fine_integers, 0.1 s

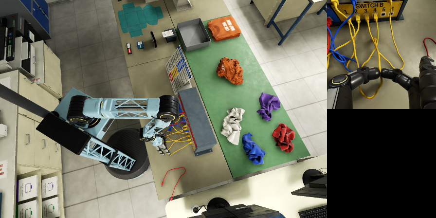R 219 -438 94, 21 -50 -84, -87 -49 7, 0, tips 0 -14 158, 30 102 174, 0 7 160, -30 95 176. Camera -26 -639 1659, 30 22 -93, 48 -88 -5
21922,-43817,9363,23634,-13544,6362,0,0,-1437,15804,3034,10227,17382,0,734,15998,-3034,9466,17646

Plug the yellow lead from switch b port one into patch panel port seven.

21719,-43659,10458,23473,-13512,6545,0,0,63,14804,3034,10727,17033,0,-1666,14298,-3034,9452,17656
